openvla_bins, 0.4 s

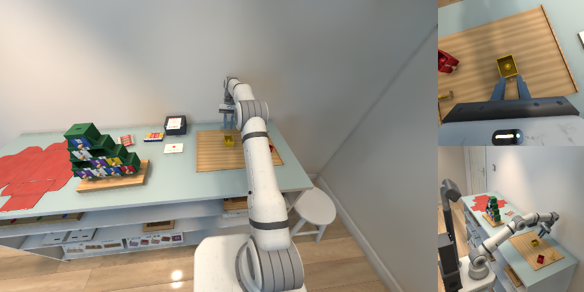R 51 -109 824, -6 97 25, -99 -9 8, 24. Base. Camera 584, 0 -72 -69

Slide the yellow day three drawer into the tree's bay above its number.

128 139 145 128 127 127 56 128 128 128
